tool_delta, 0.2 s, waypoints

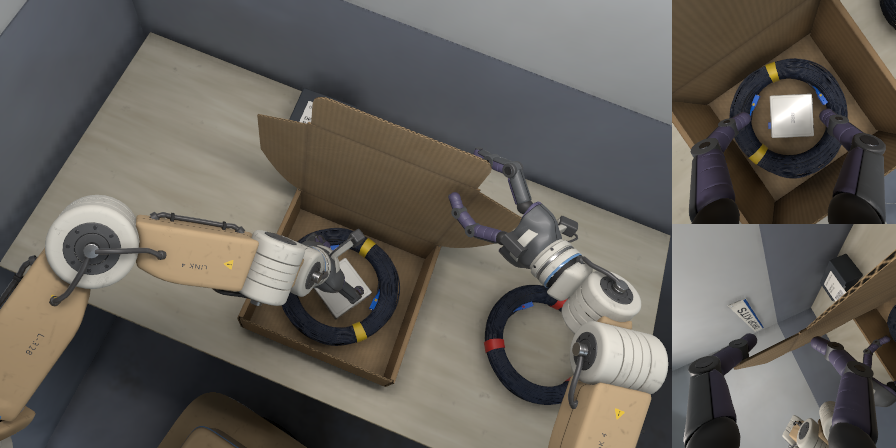R 248 694 329, -52 27 81, -20 89 -42, 64, tips 0 -40 146, 0 40 146. L 91 943 269, 37 89 25, 58 -1 -81, 82, tips 0 50 146, 0 -48 147. Base. Camera 1864, 8 93 35, 100 -9 0

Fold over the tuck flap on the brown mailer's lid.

R494507492507498483501t500500500i500500500 L502466474494509501496t500498500i500502500 B500500500
